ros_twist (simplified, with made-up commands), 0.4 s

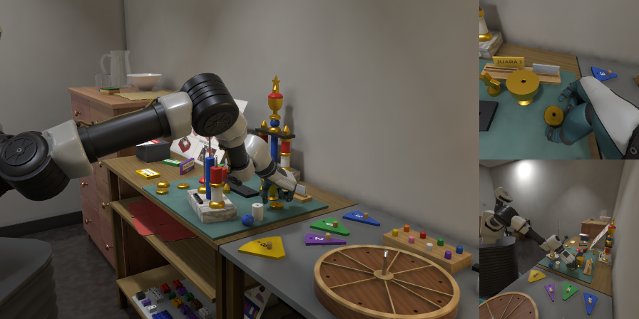R 610 -603 759, 35 14 -93, 36 -93 0, 36, tips 15 11 124, 15 81 126, 7 44 75, -10 40 66, -21 39 60. Base. Camera -594 -624 1210, 96 11 -27, 11 -99 0

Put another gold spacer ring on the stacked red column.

twist: {linear: {x: -0.002, y: 0.001, z: -0.032}, angular: {x: 0.00, y: 0.00, z: 0.00}}
gripper: {position: 0.027}
thumb: {thumb_x: 0.000, thumb_y: 0.008, thumb_z: 0.000}
index: {index_x: 0.000, index_y: -0.013, index_z: 0.000}
middle: {middle_x: 0.000, middle_y: 0.000, middle_z: 0.000}
ring: {ring_x: 0.000, ring_y: 0.000, ring_z: 0.000}
little: {little_x: 0.000, little_y: 0.000, little_z: 0.000}
cmd_vel: {linear: {x: 0.000, y: 0.000}, angular: {z: 0.000}}
